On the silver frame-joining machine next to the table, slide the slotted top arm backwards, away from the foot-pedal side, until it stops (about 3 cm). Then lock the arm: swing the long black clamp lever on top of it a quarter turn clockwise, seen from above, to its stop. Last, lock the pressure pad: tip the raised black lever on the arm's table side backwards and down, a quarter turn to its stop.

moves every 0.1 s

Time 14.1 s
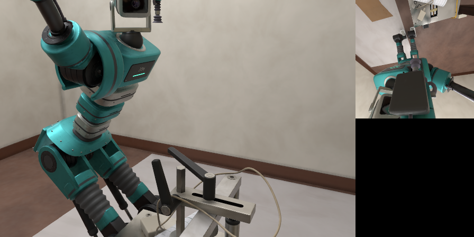C517 R491497442500600500457500410040e432471409

hold
R501503493500502500500
R502508482500504500500
R503514470500506500500
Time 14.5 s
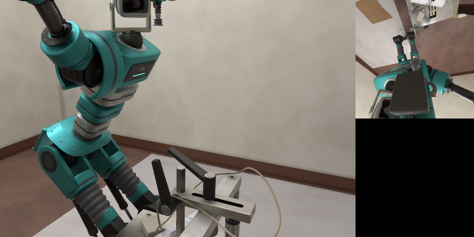C517 R492500437500600500453500412040e431473408

R503520461500509500500
R504525457500510500500
R504528457500510500500
R504531459499510500500
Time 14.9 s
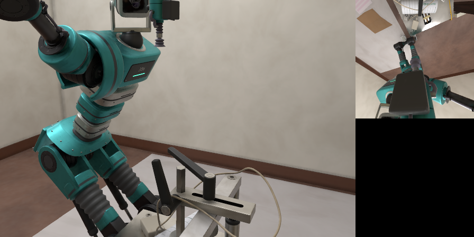C517 R494511418500600501440501420040e429482401

R504534462499510500500
R504536464500510500500
R503538467500510500500
R503541470499510500500
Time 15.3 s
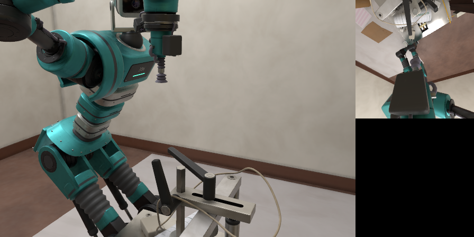C517 R495527403500600501429500430040e427492395

R503543474499510500500
R502546478500510499500
R502547481500510499500
R501545486499510500500
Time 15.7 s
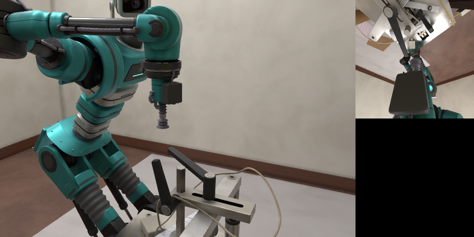C517 R496548394500600501419500442040e426500392

R501543491499510500500
R501536495500508500500
R500528497500505500500
R500519499500503499500
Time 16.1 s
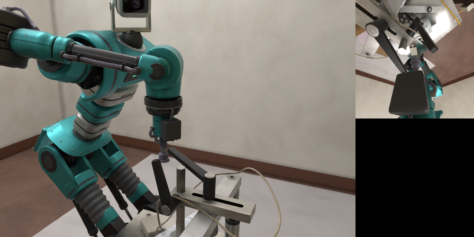C517 R496562392500600500413500450040e427504390

R500512500
R500506500
hold
hold
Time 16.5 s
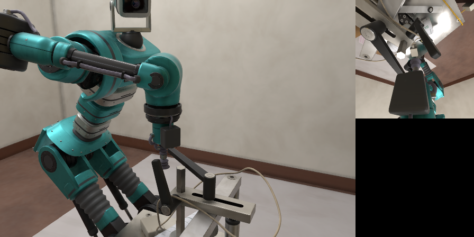C517 R496565392500600500413500451040e427505390

R501500499
R508504496
R516508493
R519507491
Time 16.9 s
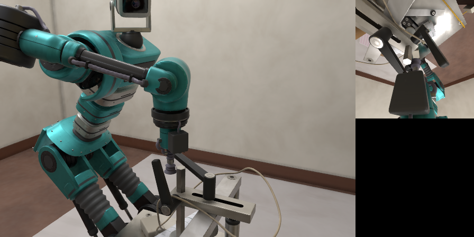C517 R501567390500600500413500451040e432503390

R518502491
R517500492
R515500493
R513500493
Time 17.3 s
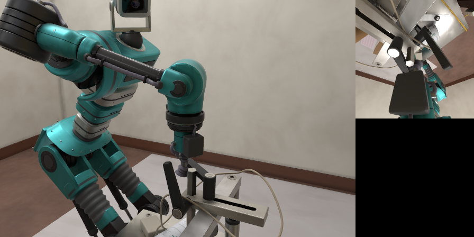C517 R507567387500600500413500451040e440501390

R512500493
R509500494
hold
R507500496
hold
R506500498
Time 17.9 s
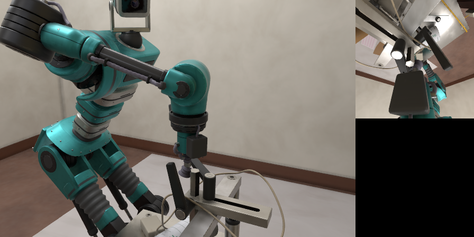C517 R508567386500600501413500451040e442501390

R500499509
R495499524
R494499535
R499497537
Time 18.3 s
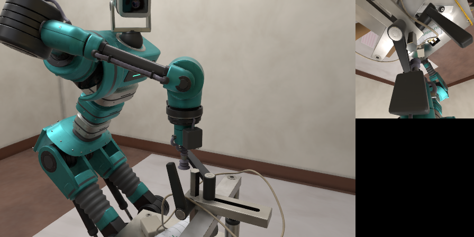C517 R506566397500600500413500451040e440499391

R513498532e519491504
R526499526e532490506
R535500516e540492508
R540500507e540497508
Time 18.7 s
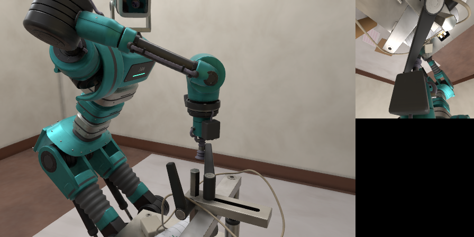C517 R518566406500600500413500451040e452495393

R539500498
R535500491
R529500487
R523500486
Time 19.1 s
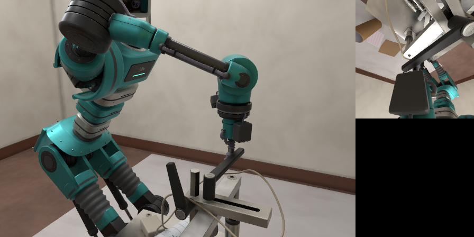C517 R532566403500600500413500451040e466496397

R517500486
R513500487
R509500490
R508500491
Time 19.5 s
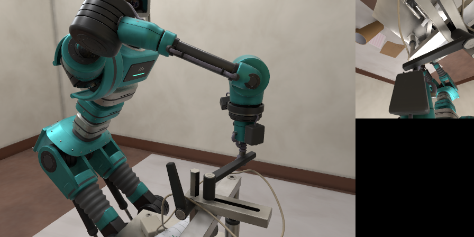C517 R536566399500600500413500451040e470498398

R506501492
hold
hold
R486497500500503500500
R468494503500506500500
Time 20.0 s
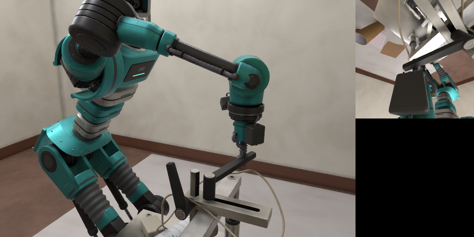C517 R535566399501600499412501452040e468497397

R453493499501509501500
R449491495501510501500
R449492489500510501500
R450495484500509501500
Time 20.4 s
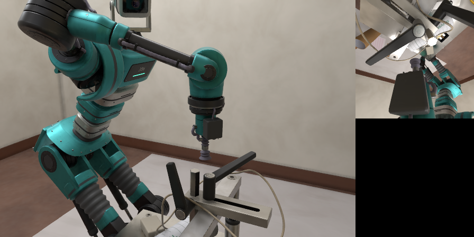C517 R514562396501600499406501465040e447496393

R455497477501509501500
R460499471501510501500
R469501467500509501500
R478501467500508501500e480518498
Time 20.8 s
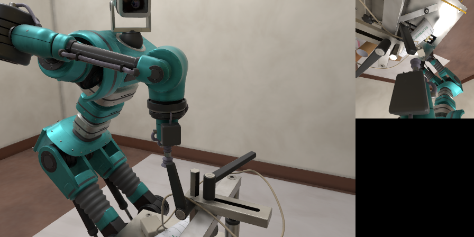C517 R497561384501600500403501478040e428503390

R492501475500506501500e497509498
R506499484499503500500
R518496488498501498500
R526495487497501496500
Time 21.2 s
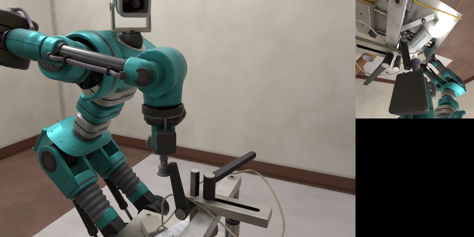C517 R498561376502600500401502483040e430504390

R534498483496501493500
R539504481496500491500
R538515481495500490500
R535526483495500490500
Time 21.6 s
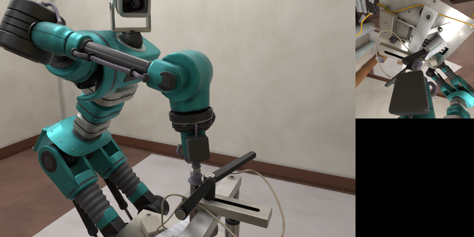C517 R514563369513599494402512484040e442502390

R529535486496500492500
R522540489497500494500
R514536493
R509532495
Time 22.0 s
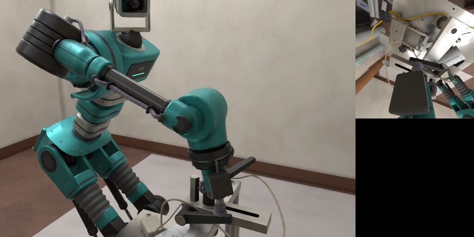C517 R523576364522597489403520483040e451507389

R507524496
hold
hold
hold
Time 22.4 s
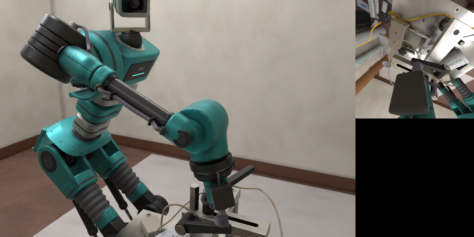C517 R524580364523597489404521483040e452509389

hold
R502500498
R500488499
R497478500
R495470501
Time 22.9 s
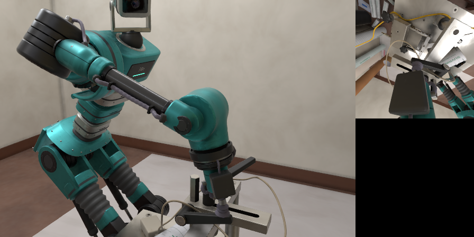C517 R523573364523597489404521483040e450506389

R492461503
R489454505
R487450507
R487451506e482488504
